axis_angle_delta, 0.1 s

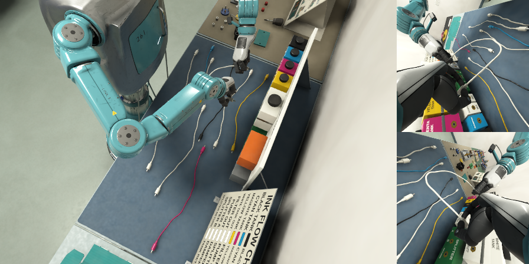R 470 -38 161, 42 -1 -91, 2 100 0, 1, tips 18 35 106, 18 57 108, 7 45 63. L 472 118 160, 42 -1 -91, 1 100 0, 1, tips 18 -35 106, 19 -57 108, 7 -45 62. Base. Camera 554 -632 1088, -13 41 -90, 91 41 6

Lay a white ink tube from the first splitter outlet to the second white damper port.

right position: 0.0 -0.2 0.0; rotation: 1.00 0.06 0.01 0.1; gripper: 0.0; thumb: 0.1 0.6 -0.2; index: 0.2 -0.8 -0.5; middle: 0.0 -0.1 0.1
left position: 0.0 -0.2 0.0; rotation: 0.97 0.19 0.18 0.1; gripper: 0.0; thumb: 0.1 -0.7 -0.3; index: 0.1 0.8 -0.5; middle: 0.0 0.0 0.0
base: 0.1 2.9 0.1
